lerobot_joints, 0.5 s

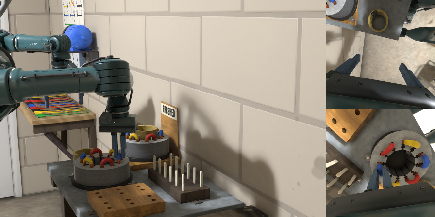R joints 95 25 -104 100 92 -77 14, 439 -68 935, 0 -1 -100, -87 50 0, 11. L joints 118 68 -108 128 -78 90 -32, 348 269 1047, 2 1 -100, -100 0 -2, 110. Torso joints 417. Base. Camera -1 -1438 1367, 39 90 -20, 92 -40 -2
{"right_j1.pos": 94.6, "right_j2.pos": 24.9, "right_j3.pos": -104.5, "right_j4.pos": 99.6, "right_j5.pos": 91.9, "right_j6.pos": -77.2, "right_j7.pos": 13.6, "right_grip.pos": 10, "left_j1.pos": 118.1, "left_j2.pos": 68.5, "left_j3.pos": -108.1, "left_j4.pos": 127.9, "left_j5.pos": -78.1, "left_j6.pos": 90.3, "left_j7.pos": -32.1, "left_grip.pos": 100, "t1.pos": 417.1, "forward.pos": 0.0, "left.pos": 0.0, "turn_left.pos": 0.0}

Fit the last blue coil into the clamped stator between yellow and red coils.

{"right_j1.pos": 94.5, "right_j2.pos": 24.9, "right_j3.pos": -104.5, "right_j4.pos": 99.6, "right_j5.pos": 91.8, "right_j6.pos": -77.1, "right_j7.pos": 13.7, "right_grip.pos": 19, "left_j1.pos": 118.1, "left_j2.pos": 68.5, "left_j3.pos": -108.1, "left_j4.pos": 127.9, "left_j5.pos": -78.1, "left_j6.pos": 90.3, "left_j7.pos": -32.1, "left_grip.pos": 100, "t1.pos": 416.9, "forward.pos": 0.0, "left.pos": 0.1, "turn_left.pos": 0.0}
